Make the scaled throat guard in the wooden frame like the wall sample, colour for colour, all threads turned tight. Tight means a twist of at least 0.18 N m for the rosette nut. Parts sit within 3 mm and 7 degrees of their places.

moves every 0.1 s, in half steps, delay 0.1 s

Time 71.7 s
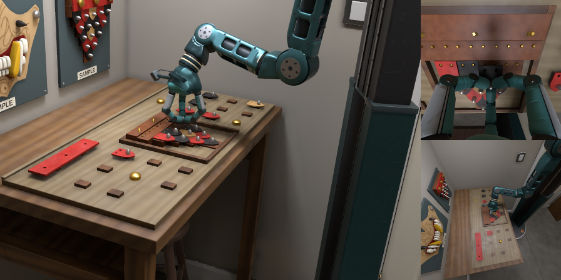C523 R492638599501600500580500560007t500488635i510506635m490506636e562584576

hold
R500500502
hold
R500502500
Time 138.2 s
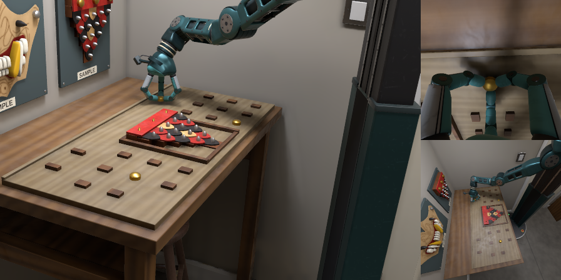C523 R471643664500600500582500558021t500480636i516509637m485509636e526568625

R500452500e503466495
R502452500e504466497
R502460498e502464498
R500464498e500460500
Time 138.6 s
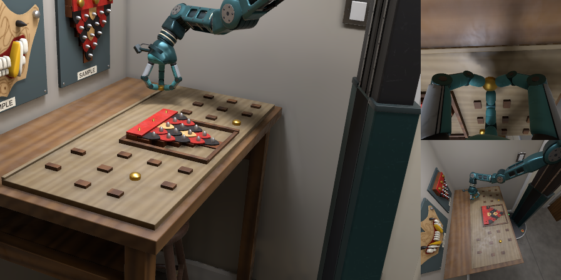C523 R472633664500600500582500558021t500480636i516509637m485509636e527561625

R498460500e500460500
R500460500e502462500
R500462500e502462500
R500464500e500462500
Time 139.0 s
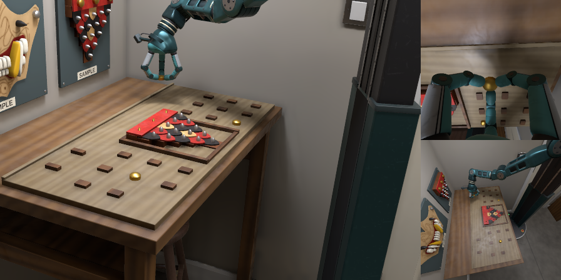C523 R471625664500600500582500558021t500480636i516509637m485509636e526552625

R500466500e500464500
R500472500e500462500
Re498468502
hold
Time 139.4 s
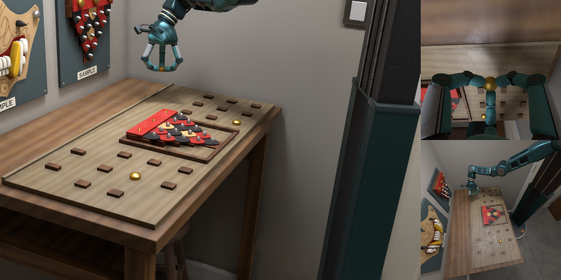C523 R471619664500600500582500558021t500480636i516509637m485509636e526545625

hold
hold
R500498500
hold
R502498491500496500500
